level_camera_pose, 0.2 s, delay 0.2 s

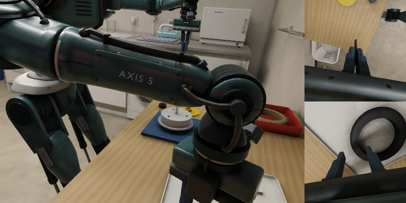R 95 290 232, -1 100 -1, 78 0 -63, 47. L 148 137 954, -1 100 -1, -96 0 29, 5. Base. Camera 371, 2 38 92, 100 -6 0
R524573308499600499578500437047 L537534489499600499404500529005 B500500500

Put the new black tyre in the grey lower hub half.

R524575308499600500578500437047 L537534489500600499404500529000
